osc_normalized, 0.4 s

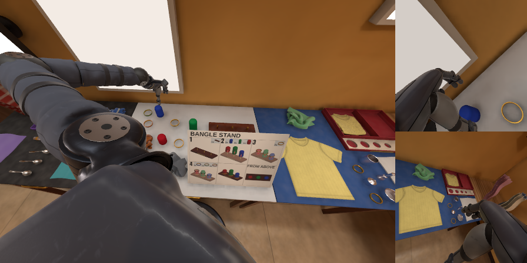R 503 -346 1246, 0 0 -100, 100 0 0, 96, tips 15 -12 123, 21 106 124, 4 106 125, -13 107 122, -28 104 102. L 389 630 972, 0 1 -100, -85 -52 -1, 83, tips 15 2 125, 24 -96 126, 6 -96 125, -10 -40 66, -21 -39 59. Base. Head 45 55. Camera 101 51 1493, 41 40 -82, 71 -71 0

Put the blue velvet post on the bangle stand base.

[0.000, 0.000, 0.000, 0.000, 0.000, 0.000, -1.00, 0.000, 0.000, 0.000, 0.000, 0.000, 0.000, 0.000, 0.000, 0.000, 0.000, 0.000, 0.000, 0.000, 0.000, 0.000, -0.042, 0.153, -0.163, -0.002, 0.001, -0.082, -0.38, 0.001, -0.077, -0.002, -0.001, 0.042, 0.001, 0.000, 0.044, -0.003, 0.000, 0.000, -0.007, 0.000, 0.000, 0.000, 0.000, 0.000, 0.000, 0.000, 0.000]
